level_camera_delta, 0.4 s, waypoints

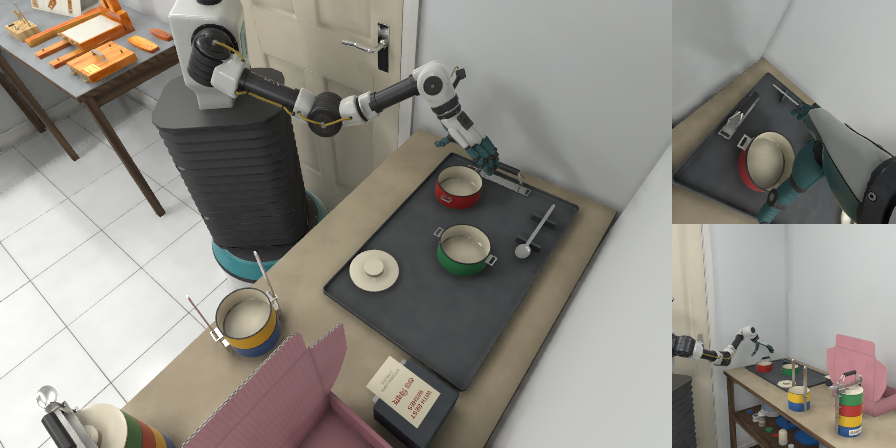R 271 748 807, 0 100 0, 78 0 -63, 96, tips 15 -32 110, 21 126 110, 4 127 111, -13 127 108, -30 123 87. Base. Camera 1649, -7 77 63, 100 9 0

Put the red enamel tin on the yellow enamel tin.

R498519494500499500500t500500500i500499501m500499501r500499501l500499501 B500500500
